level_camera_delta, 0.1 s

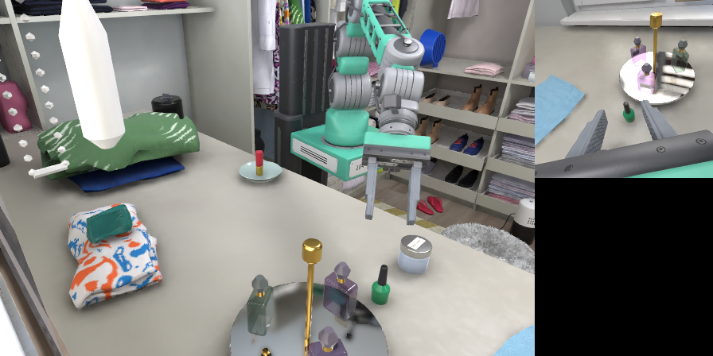R 202 340 532, -21 62 -76, -97 -1 26, 55. Camera 475, 0 45 89, 100 1 0

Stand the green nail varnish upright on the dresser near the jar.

R501491505501500500500
